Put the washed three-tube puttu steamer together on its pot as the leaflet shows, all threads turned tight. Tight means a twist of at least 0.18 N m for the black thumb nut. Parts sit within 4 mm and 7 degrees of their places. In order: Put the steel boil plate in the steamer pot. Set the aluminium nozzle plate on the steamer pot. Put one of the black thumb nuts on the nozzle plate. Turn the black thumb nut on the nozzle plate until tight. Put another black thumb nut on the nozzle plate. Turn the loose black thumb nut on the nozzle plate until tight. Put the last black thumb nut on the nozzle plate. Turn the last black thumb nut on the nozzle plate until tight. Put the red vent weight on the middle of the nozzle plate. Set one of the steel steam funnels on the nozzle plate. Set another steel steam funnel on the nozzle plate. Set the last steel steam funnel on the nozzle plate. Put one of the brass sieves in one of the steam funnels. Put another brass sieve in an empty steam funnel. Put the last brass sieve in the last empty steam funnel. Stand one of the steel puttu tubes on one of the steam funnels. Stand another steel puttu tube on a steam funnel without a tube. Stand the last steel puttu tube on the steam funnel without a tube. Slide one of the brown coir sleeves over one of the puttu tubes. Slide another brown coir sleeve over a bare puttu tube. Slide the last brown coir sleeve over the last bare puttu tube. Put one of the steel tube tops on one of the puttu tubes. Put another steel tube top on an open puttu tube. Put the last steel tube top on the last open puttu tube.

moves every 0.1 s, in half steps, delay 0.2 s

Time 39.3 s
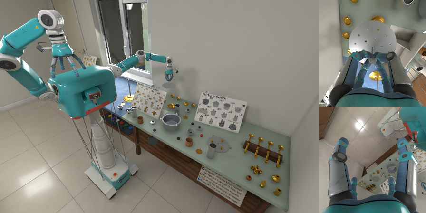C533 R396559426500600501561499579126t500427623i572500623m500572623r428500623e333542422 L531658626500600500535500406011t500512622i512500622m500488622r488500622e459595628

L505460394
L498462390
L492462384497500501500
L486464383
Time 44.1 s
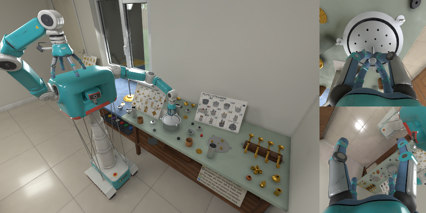C533 R396559425500600501561499579126t500427623i572500623m500572623r428500623e334542423 L532703532500600500535500406011t500512622i512500622m500488622r488500622e482632583

L500500500i466501471r533502472
L500516500i466502471r533502472
L499534502i466502471r533502472
L497540501i466502471r533502472
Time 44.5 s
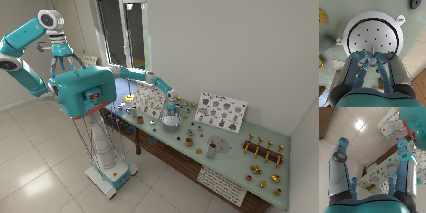C533 R396559425500600501561499579126t500427623i572500623m500572623r428500623e334542423 L532703532500600500535500406011t500512622i512500622m500488622r488500622e482632583

L497542501i466502471r533502472
L499542502i466502471r533502473
L497542501i466502471r533502473
L497538501i466502471r533502472
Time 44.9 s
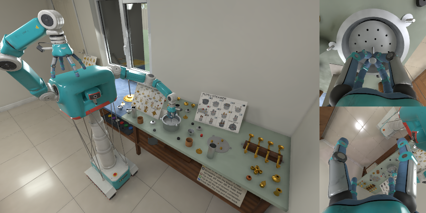C533 R396559425500600501561499579126t500427623i572500623m500572623r428500623e334542423 L532712532500600500535500406011t500512622i512500622m500488622r488500622e481637580

L499532502i466502471r533502472
L499522502i466502471r533502473
L499512502i466502471r533502473
L497504501i466502471r533502473
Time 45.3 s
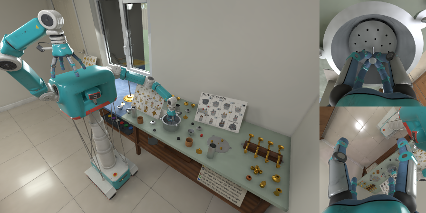C533 R396559425500600501561499579126t500427623i572500623m500572623r428500623e334542423 L532721532500600500535500406011t500512622i512500622m500488622r488500622e480642576

Li466502471r533502472
Li466502471r533502472
L497504501502500501500i466502471r533502472
Li466502471r533502473
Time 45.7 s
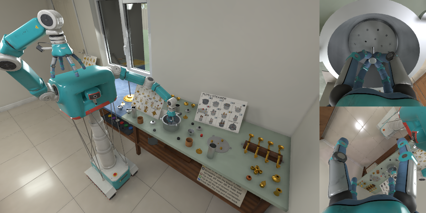C533 R396559425500600501561499579126t500427623i572500623m500572623r428500623e334542423 L532723532500600499535499406011t500512622i512500622m500488622r488500622e480642576

Li466502472r533502473
Lt500481488i472502480m501528480r527502481
Lt500493497i489501495m500511495r510501495
Lt500501500i501500500m500499500r499500500
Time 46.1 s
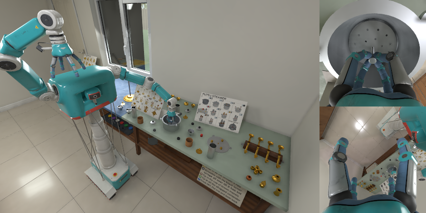C533 R396559425500600501561499579126t500427623i572500623m500572623r428500623e334542423 L532723532500600500535500406011t500512622i512500622m500488622r488500622e480642575

Lt500502500i502500500m500498500r498500500
L497504501t500503500i503500500m500497500r497500500
Lt500504500i503500500m500497500r497500500
Lt500512500i512500500m500487500r488500500
Li511500500m500489500
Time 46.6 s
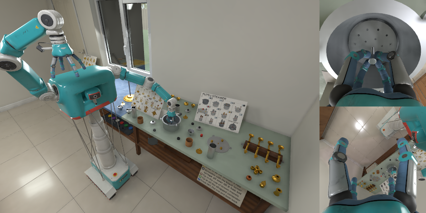C533 R396559425500600501561499579126t500427623i572500623m500572623r428500623e334542423 L532723532500600500535500406016t500515623i515500623m500485623r486500623e480643575

Lt500507500i508500500
hold
hold
hold
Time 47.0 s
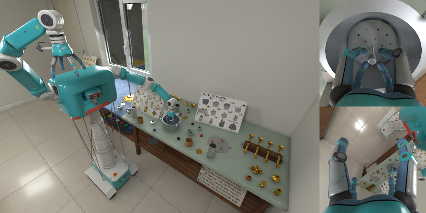C533 R396559425500600501561499579126t500427623i572500623m500572623r428500623e334542423 L532723532500600500535500406038t500526623i525500623m500475623r475500623e480643575

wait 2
L500494500
L500478500
L499460502
L499440502
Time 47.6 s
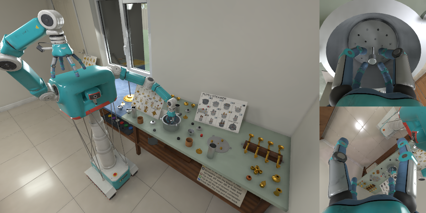C533 R396559425500600501561499579126t500427623i572500623m500572623r428500623e334542423 L532723532500600500535500406039t500526623i526500623m500473623r474500623e480643575

L498426499
L498422499
L500426500
L499442502
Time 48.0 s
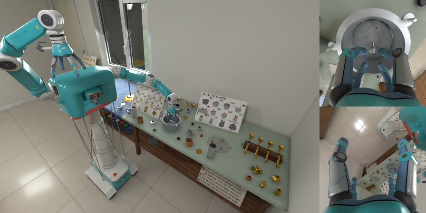C533 R396559425500600501561499579126t500427623i572500623m500572623r428500623e334542423 L532709532500600500535500406039t500526623i526500623m500473623r474500623e481636580

L499460502
L500478500
hold
hold
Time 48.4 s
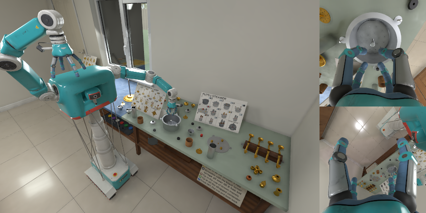C533 R396559425500600501561499579126t500427623i572500623m500572623r428500623e334542423 L532699532500600500535500406039t500526623i526500623m500473623r474500623e483630584

hold
hold
B502500500
B507500500
B515500500
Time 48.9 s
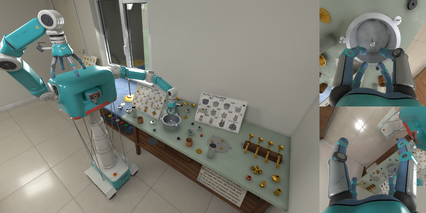C533 R396559425500600501561499579126t500427623i572500623m500572623r428500623e334542423 L532698532500600500535500406039t500526623i526500623m500473623r474500623e483630583

B524500500
B531500499
B538500499
B546500499
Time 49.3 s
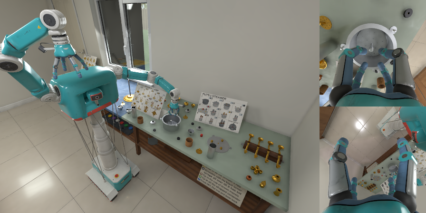C533 R402559421501600501561499579126t500427623i572500623m500572623r428500623e339542419 L538698527500600500535500406039t500526623i526500623m500473623r474500623e488630579

B552500499
B557500499
B562500498
B565500498
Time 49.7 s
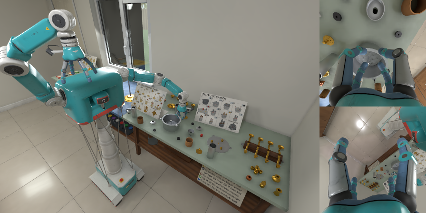C533 R419559408501600501561499579126t500427623i572500623m500572623r428500623e354542407 L555698514500600500535500406039t500526623i526500623m500473623r474500623e503630567

B567500498
B569499498
B570499498
B570499501
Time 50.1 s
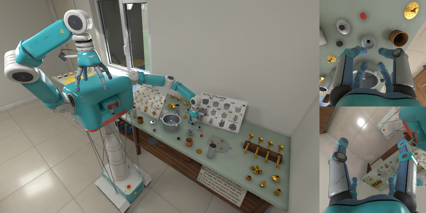C533 R442559390500600501562499579126t500427623i572500623m500572623r428500623e376542389 L578698496500600500535500406039t500526623i526500623m500473623r474500623e526630550

B568499502
B566500501
B563500501
B558500501
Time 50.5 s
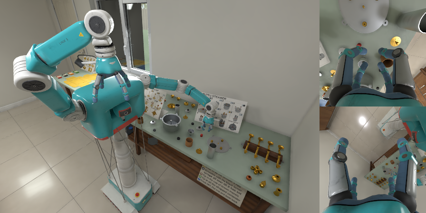C533 R465559370500600501562499578126t500427623i572500623m500572623r428500623e400542371 L602699476500600500534500406039t500526623i526500623m500473623r474500623e550630530

B553500501
B547500501
B540500501
B532500501
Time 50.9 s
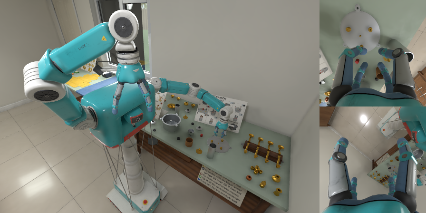C533 R485559355500600501562499578126t500427623i572500623m500572623r428500623e420542355 L622699460500600500534500406039t500526623i526500623m500473623r474500623e571630514

B525500500
B517500500
B509500500
hold
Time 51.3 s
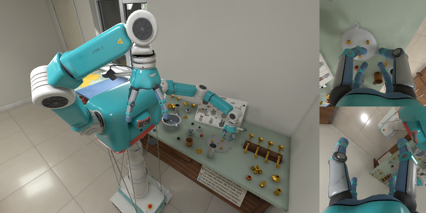C533 R495559347500600501562499578126t500427623i572500623m500572623r428500623e432542345 L632699452500600500534500406039t500526623i526500623m500473623r474500623e582630505

hold
hold
hold
hold
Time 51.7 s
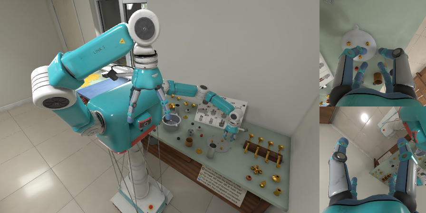C533 R496559346500600501562499578126t500427623i572500623m500572623r428500623e433542344 L633698452500600500534500406039t500526623i526500623m500473623r474500623e584630503

hold
hold
hold
hold
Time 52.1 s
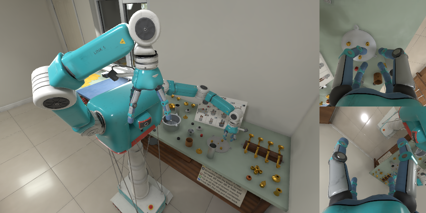C533 R496559346500600501562499578126t500427623i572500623m500572623r428500623e433542344 L633698451500600500534500406039t500526623i526500623m500473623r474500623e584630503

L499498502i499500500
L496506512t500495500i495500500m500505500r504500500
L496516525
L492532544
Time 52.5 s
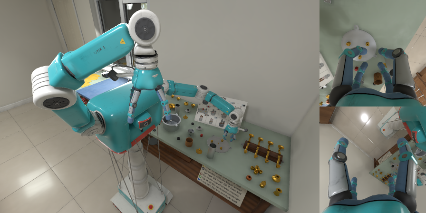C533 R496559346500600501562499578126t500427623i572500623m500572623r428500623e433542344 L633699452500600500534500406039t500526623i526500623m500473623r474500623e584630503

L489548558t500497499i495500499m500505499r504500499
L487562566t500492497i488500496m500511496r511500496
L488568569500498500500t500501500i501500500m500500501r501500500
L489564555m500497501
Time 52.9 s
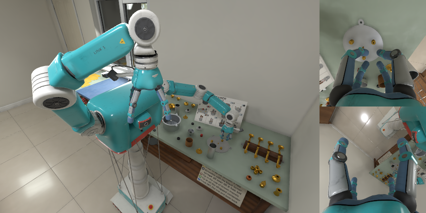C533 R496559346500600501562499578126t500427623i572500623m500572623r428500623e433542344 L631708462500600500534500406028t500521623i520500623m500479623r478500622e582632510

L493552539i506500502
L495536522
L497522510r499500501
L498510504
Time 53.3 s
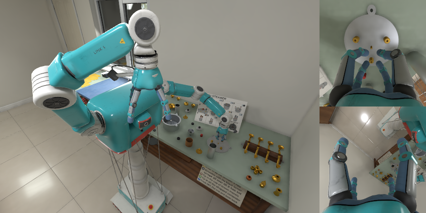C533 R496559346500600501562499578126t500427623i572500623m500572623r428500623e433542344 L629721472500600500535500406029t500522623i521500623m500479623r479500622e579637515

L499502502
hold
L498498499
hold
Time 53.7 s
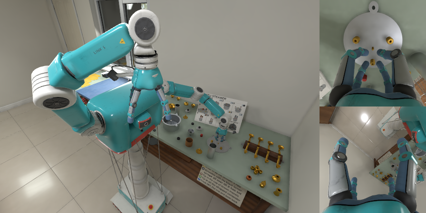C533 R496559346500600501562499578126t500427623i572500623m500572623r428500623e433542344 L629724473500600500535500406030t500522623i521500623m500478623r478500623e579639515

hold
L499506502t500497500i497500500m500503500r503500500
L497516501498500499500t500494497i491500496m500509496r510500496
L497526501t500498500i498500500m500503500r502500500
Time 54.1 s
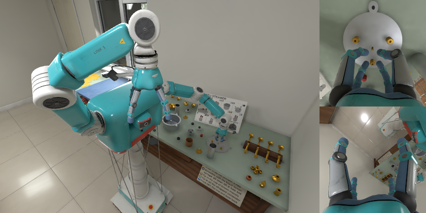C533 R496559346500600501562499578126t500427623i572500623m500572623r428500623e433542344 L629724473500600500535500406030t500522623i521500623m500478623r479500623e579639515

L499534502t500494498i490500496m500510496r510500496
L497542501t500487494i481500490m500518490r519500490
L499540502t500500501i499500500m500501500r502500500
L499524502t500506503i509500504m500491504r491500504
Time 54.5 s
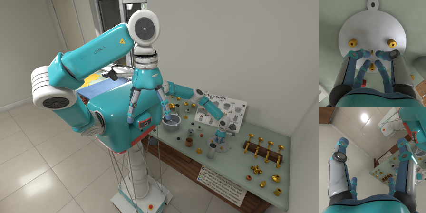C533 R496559346500600501562499578126t500427623i572500623m500572623r428500623e433542344 L629731473500600499535500406016t500516621i514500621m500487620r487500621e578643513

L497512501t500508504i515500508
Li518500510
Li521500510
Li524500512m500499501
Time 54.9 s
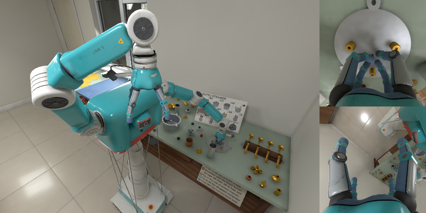C533 R495559346501600501562499578126t500427623i572500623m500572623r428500623e433542344 L629734473501600499535499406022t500518623i505500615m500483622r484500622e578646510

Li527500512
L497512501i530500512
L497518501i533500512
L496522503i535500513
L496524503i538500513
Li541500513
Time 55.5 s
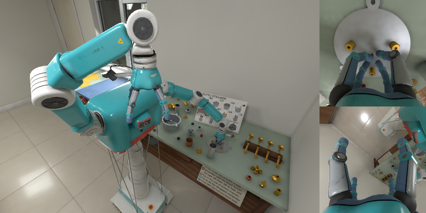C533 R495559346501600501562499578126t500427623i572500623m500572623r428500623e433542344 L629734473501600499535499406024t500519623i507500616m500481623r482500623e578646510

Li542500513
Li544500512
Lt500496500i525500512m500505500r504500500
L498528504t500495500i512500509
L498530504i508500508m500506500r505500500
L495532502t500495500i509500508m500506499r505500500
